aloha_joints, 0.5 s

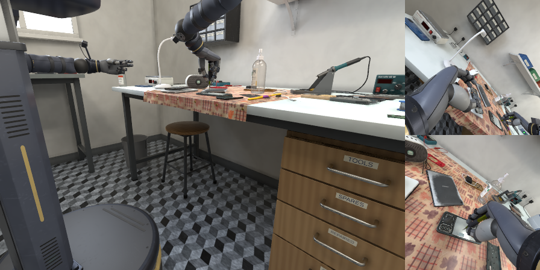R joints 62 51 -95 116 13 -78 106, 524 -220 833, 19 0 -98, 91 -38 18, 4, tips 15 36 124, 25 57 126, 6 55 125, -10 41 61, -21 40 56. L joints -17 27 7 103 120 -36 -3, 471 229 904, 29 -96 0, -96 -29 0, 35, tips 15 -22 124, 24 -72 125, 6 -72 125, -10 -40 66, -22 -39 59. Torso joints 703. Base. Camera -283 -670 856, 82 49 -29, 52 -86 0
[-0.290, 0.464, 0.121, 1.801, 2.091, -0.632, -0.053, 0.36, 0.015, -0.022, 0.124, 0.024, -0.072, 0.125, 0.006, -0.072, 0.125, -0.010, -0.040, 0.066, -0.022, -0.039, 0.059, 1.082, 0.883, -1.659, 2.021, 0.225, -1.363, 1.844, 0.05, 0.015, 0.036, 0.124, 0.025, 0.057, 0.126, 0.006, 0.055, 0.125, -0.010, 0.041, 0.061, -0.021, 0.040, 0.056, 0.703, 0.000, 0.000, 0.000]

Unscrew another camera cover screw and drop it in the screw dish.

[-0.291, 0.464, 0.121, 1.804, 2.090, -0.631, -0.052, 0.36, 0.016, -0.022, 0.124, 0.024, -0.071, 0.125, 0.006, -0.072, 0.125, -0.010, -0.040, 0.066, -0.021, -0.039, 0.059, 1.141, 0.744, -1.689, 1.895, 0.269, -1.215, 1.621, 0.00, 0.016, 0.045, 0.122, 0.023, 0.050, 0.124, 0.006, 0.051, 0.124, -0.010, 0.043, 0.057, -0.021, 0.041, 0.052, 0.703, 0.000, 0.000, 0.001]
